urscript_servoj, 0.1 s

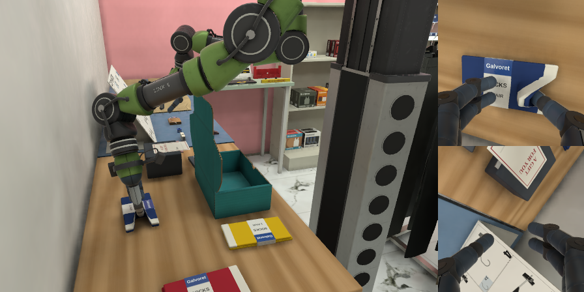R joints 18 -13 113 -16 -92 -61, 436 -319 179, 50 19 -84, 55 68 48, 44, tips 0 -31 146, 12 30 147, -12 30 147. L joints -21 27 41 -23 -88 -57, 526 66 41, -7 -19 -98, -17 97 -17, 38, tips 0 29 145, 12 -27 147, -12 -27 147. Torso joints 833. Base. Camera 452 730 464, -18 -90 -39, -98 19 0
servoj([0.3122, -0.2293, 1.9701, -0.2760, -1.6133, -1.0728]) # right
rq_move(166) # right
set_thumb([0.000, -0.031, 0.146]) # right
set_index([0.012, 0.030, 0.147]) # right
set_middle([-0.012, 0.030, 0.147]) # right
servoj([-0.3656, 0.4708, 0.7094, -0.3981, -1.5423, -0.9905]) # left
rq_move(178) # left
set_thumb([0.000, 0.029, 0.145]) # left
set_index([0.012, -0.027, 0.147]) # left
set_middle([-0.012, -0.027, 0.147]) # left
set_torso([0.833])
set_base([0.000, 0.000, 0.0000])

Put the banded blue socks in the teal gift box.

servoj([0.3127, -0.2294, 1.9702, -0.2752, -1.6131, -1.0732]) # right
servoj([-0.3666, 0.4708, 0.7060, -0.4060, -1.5432, -0.9862]) # left
rq_move(197) # left
set_thumb([0.000, 0.024, 0.145]) # left
set_index([0.012, -0.022, 0.147]) # left
set_middle([-0.012, -0.022, 0.147]) # left
set_base([0.000, 0.000, -0.0002])
